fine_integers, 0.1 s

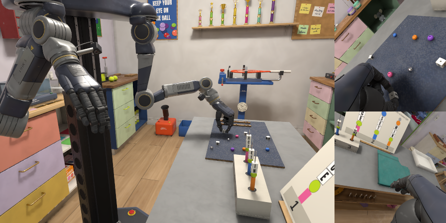R 355 -239 250, 0 0 -100, 100 0 0, 96, tips 15 -12 123, 21 106 124, 4 106 125, -13 107 122, -28 104 102. L 386 420 36, 0 0 -100, -99 -17 0, 3, tips 15 -35 124, 15 -62 125, 6 -44 72, -10 -41 65, -21 -39 58. Base. Camera 826 -493 412, -64 72 -28, 75 66 -2
35495,-23943,24965,-22222,-22179,15,9600,1495,-1202,12307,2111,10563,12424,395,10632,12533,-1254,10667,12163,-2815,10435,10223,38588,42028,3619,23975,-20295,-19,322,1487,-3454,12399,1548,-6164,12537,605,-4388,7241,-950,-4062,6458,-2120,-3901,5840,0,0,0

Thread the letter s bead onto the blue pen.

35479,-23960,24973,-22212,-22170,15,9600,1492,-1200,12307,2112,10562,12425,393,10631,12533,-1256,10666,12164,-2816,10434,10224,39146,41247,7004,24197,-20020,-24,158,1492,-3560,12371,1548,-6138,12568,598,-4378,7233,-955,-4068,6504,-2104,-3901,5835,6,-1,0
